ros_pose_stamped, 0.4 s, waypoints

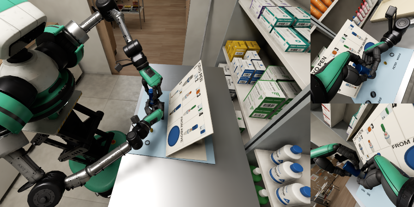R 501 68 165, -29 95 -7, 96 29 1, 10, tips 15 29 124, 15 63 125, 6 45 63, -10 43 56, -22 42 51. L 497 73 202, -1 0 -100, -84 55 1, 21, tips 15 -29 124, 24 -65 125, 6 -65 125, -10 -42 57, -22 -41 51. Base. Camera 591 -394 704, -11 63 -77, 99 13 -3
right_pose: {position: {x: 0.5013, y: 0.0679, z: 0.1647}, orientation: {x: -0.434, y: -0.589, z: -0.408, w: 0.545}}
right_gripper: {position: 0.0102}
right_thumb: {thumb_x: 0.0146, thumb_y: 0.0289, thumb_z: 0.1243}
right_index: {index_x: 0.0152, index_y: 0.0633, index_z: 0.1253}
right_middle: {middle_x: 0.0064, middle_y: 0.0450, middle_z: 0.0627}
right_ring: {ring_x: -0.0099, ring_y: 0.0429, ring_z: 0.0559}
right_little: {little_x: -0.0218, little_y: 0.0416, little_z: 0.0512}
left_pose: {position: {x: 0.4975, y: 0.0727, z: 0.2019}, orientation: {x: 0.476, y: -0.880, z: -0.003, w: 0.002}}
left_gripper: {position: 0.0213}
left_thumb: {thumb_x: 0.0148, thumb_y: -0.0287, thumb_z: 0.1239}
left_index: {index_x: 0.0236, index_y: -0.0650, index_z: 0.1250}
left_middle: {middle_x: 0.0055, middle_y: -0.0650, middle_z: 0.1251}
left_ring: {ring_x: -0.0103, ring_y: -0.0417, ring_z: 0.0565}
left_little: {little_x: -0.0218, little_y: -0.0412, little_z: 0.0512}
base: {forward: 0.0000, left: 0.0000, turn_left: 0.000}

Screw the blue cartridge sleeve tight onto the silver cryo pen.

right_pose: {position: {x: 0.5015, y: 0.0682, z: 0.1641}, orientation: {x: -0.434, y: -0.589, z: -0.408, w: 0.545}}
right_gripper: {position: 0.0000}
right_thumb: {thumb_x: 0.0155, thumb_y: 0.0495, thumb_z: 0.1180}
right_index: {index_x: 0.0187, index_y: 0.0439, index_z: 0.1184}
right_middle: {middle_x: 0.0064, middle_y: 0.0451, middle_z: 0.0628}
right_ring: {ring_x: -0.0100, ring_y: 0.0423, ring_z: 0.0561}
right_little: {little_x: -0.0213, little_y: 0.0412, little_z: 0.0515}
left_pose: {position: {x: 0.4990, y: 0.0716, z: 0.2030}, orientation: {x: 0.145, y: -0.989, z: -0.002, w: 0.004}}
left_gripper: {position: 0.0063}
left_thumb: {thumb_x: 0.0157, thumb_y: -0.0460, thumb_z: 0.1188}
left_index: {index_x: 0.0227, index_y: -0.0572, index_z: 0.1230}
left_middle: {middle_x: 0.0055, middle_y: -0.0558, middle_z: 0.1219}
left_ring: {ring_x: -0.0103, ring_y: -0.0437, ring_z: 0.0555}
left_little: {little_x: -0.0214, little_y: -0.0414, little_z: 0.0509}
